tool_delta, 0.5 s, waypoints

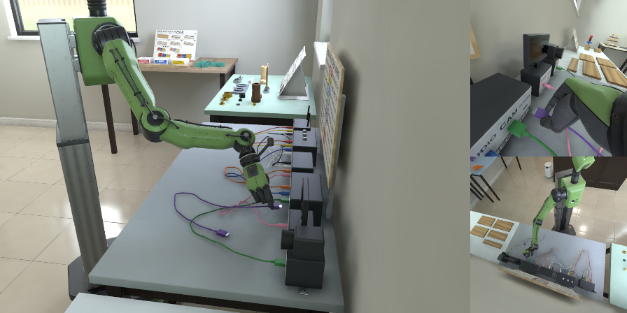R 112 610 1003, 40 91 -7, -6 -5 -100, 6, tips 17 32 124, 16 62 125, 6 45 62, -10 44 55. Base. Camera 663, 0 41 91, 100 0 0

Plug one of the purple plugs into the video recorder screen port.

R513503507502500505494t501516495i502484494m500500500r500500500 B500500500
